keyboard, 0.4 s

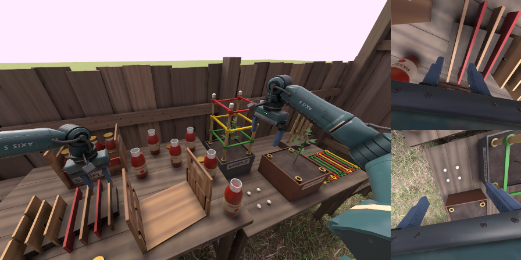R 291 299 468, 0 100 -1, -34 1 94, 110. L -360 416 327, 0 100 0, -86 0 -51, 46. Base. Camera 563, 0 50 87, 100 0 0

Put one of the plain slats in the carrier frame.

L> d1 f31 x18
